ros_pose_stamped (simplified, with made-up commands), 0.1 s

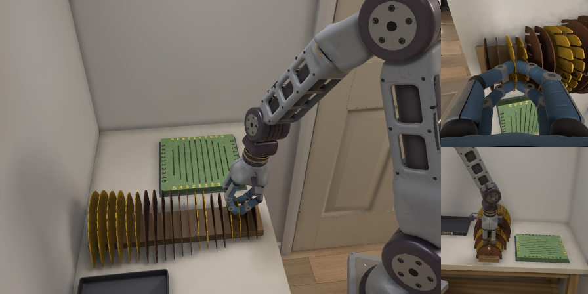R 683 -172 74, 21 8 -97, 92 33 22, 0, tips 18 -6 146, 18 7 146, -18 7 146, -18 -6 146. Base. Camera 566 536 854, 17 -75 -64, -97 -23 0
pose: {position: {x: 0.6826, y: -0.1724, z: 0.0737}, orientation: {x: 0.570, y: 0.814, z: 0.094, w: 0.061}}
gripper: {position: 0.0000}
thumb: {thumb_x: 0.0184, thumb_y: -0.0061, thumb_z: 0.1458}
index: {index_x: 0.0184, index_y: 0.0072, index_z: 0.1458}
middle: {middle_x: -0.0184, middle_y: 0.0071, middle_z: 0.1459}
ring: {ring_x: -0.0184, ring_y: -0.0062, ring_z: 0.1455}
base: {forward: 0.0000, left: 0.0000, turn_left: 0.000}

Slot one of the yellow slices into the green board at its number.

pose: {position: {x: 0.6836, y: -0.1724, z: 0.0784}, orientation: {x: 0.573, y: 0.819, z: 0.027, w: 0.012}}
thumb: {thumb_x: 0.0184, thumb_y: 0.0029, thumb_z: 0.1412}
index: {index_x: 0.0184, index_y: -0.0077, index_z: 0.1385}
middle: {middle_x: -0.0184, middle_y: -0.0078, middle_z: 0.1385}
ring: {ring_x: -0.0184, ring_y: 0.0074, ring_z: 0.1391}
base: {forward: 0.0001, left: 0.0000, turn_left: 0.000}
